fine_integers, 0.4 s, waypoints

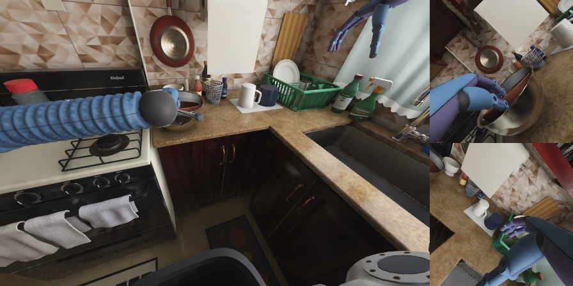R 528 -647 1239, 0 0 -100, 100 0 0, 116, tips 15 -27 139, 23 111 142, 6 111 142, -11 111 137. L 667 -58 1007, 55 -9 -83, -81 15 -56, 15, tips 15 -30 144, 23 -60 142, 6 -58 142, -11 -61 138. Camera 136 -26 1288, 72 -28 -64, -32 -95 5
52757,-64656,123928,22208,22198,-13,11620,1502,-2702,13872,2305,11070,14223,606,11096,14214,-1056,11150,13747,66687,-5763,100657,-17211,20628,-6237,1452,1514,-2967,14415,2298,-6050,14206,586,-5789,14235,-1103,-6114,13759

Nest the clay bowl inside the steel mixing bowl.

52732,-64658,123955,22216,22206,-8,11620,1502,-2701,13873,2305,11069,14224,607,11094,14215,-1056,11148,13747,67072,-5653,103872,-18323,21794,-4404,1313,1431,-2939,14422,2297,-5829,14239,587,-5659,14237,-1104,-5870,13765
